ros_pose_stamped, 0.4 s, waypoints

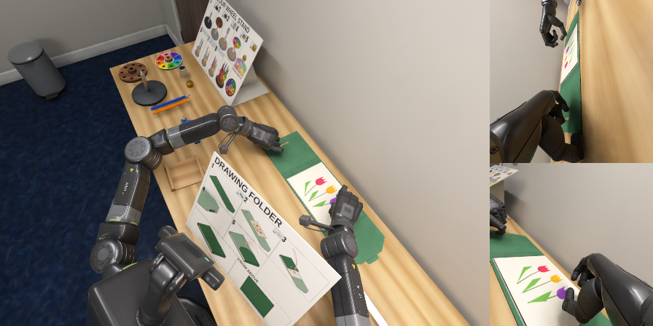R 769 -71 41, 40 34 -85, 83 27 50, 6, tips 17 32 106, 18 62 108, 6 43 74, -10 40 66, -21 39 60. L 779 239 3, 52 3 -86, -28 95 -14, 29, tips 16 -16 107, 16 -78 107, 6 -43 74, -10 -40 66, -21 -39 60. Base. Camera 296 -208 885, 34 43 -84, 76 -64 -2
right_pose: {position: {x: 0.7686, y: -0.0713, z: 0.0406}, orientation: {x: 0.544, y: 0.794, z: 0.263, w: 0.072}}
right_gripper: {position: 0.0065}
right_thumb: {thumb_x: 0.0174, thumb_y: 0.0315, thumb_z: 0.1061}
right_index: {index_x: 0.0177, index_y: 0.0625, index_z: 0.1080}
right_middle: {middle_x: 0.0062, middle_y: 0.0434, middle_z: 0.0742}
right_ring: {ring_x: -0.0098, ring_y: 0.0403, ring_z: 0.0662}
right_little: {little_x: -0.0213, little_y: 0.0393, little_z: 0.0597}
left_pose: {position: {x: 0.7792, y: 0.2388, z: 0.0032}, orientation: {x: -0.154, y: 0.951, z: -0.028, w: 0.267}}
left_gripper: {position: 0.0293}
left_thumb: {thumb_x: 0.0164, thumb_y: -0.0165, thumb_z: 0.1068}
left_index: {index_x: 0.0159, index_y: -0.0780, index_z: 0.1073}
left_middle: {middle_x: 0.0063, middle_y: -0.0434, middle_z: 0.0745}
left_ring: {ring_x: -0.0100, ring_y: -0.0401, ring_z: 0.0663}
left_little: {little_x: -0.0212, little_y: -0.0388, little_z: 0.0599}
base: {forward: 0.0000, left: 0.0000, turn_left: 0.000}

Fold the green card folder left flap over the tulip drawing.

right_pose: {position: {x: 0.7655, y: -0.0691, z: 0.0383}, orientation: {x: 0.523, y: 0.799, z: 0.286, w: 0.075}}
right_gripper: {position: 0.0066}
right_thumb: {thumb_x: 0.0174, thumb_y: 0.0314, thumb_z: 0.1061}
right_index: {index_x: 0.0181, index_y: 0.0630, index_z: 0.1076}
right_middle: {middle_x: 0.0061, middle_y: 0.0437, middle_z: 0.0740}
right_ring: {ring_x: -0.0099, ring_y: 0.0404, ring_z: 0.0665}
right_little: {little_x: -0.0214, little_y: 0.0394, little_z: 0.0595}
left_pose: {position: {x: 0.7945, y: 0.2463, z: 0.0047}, orientation: {x: -0.151, y: 0.953, z: -0.016, w: 0.262}}
left_gripper: {position: 0.0299}
left_thumb: {thumb_x: 0.0183, thumb_y: -0.0155, thumb_z: 0.1068}
left_index: {index_x: 0.0158, index_y: -0.0776, index_z: 0.1080}
left_middle: {middle_x: 0.0063, middle_y: -0.0435, middle_z: 0.0746}
left_ring: {ring_x: -0.0097, ring_y: -0.0403, ring_z: 0.0656}
left_little: {little_x: -0.0210, little_y: -0.0388, little_z: 0.0602}
base: {forward: 0.0000, left: 0.0001, turn_left: 0.000}
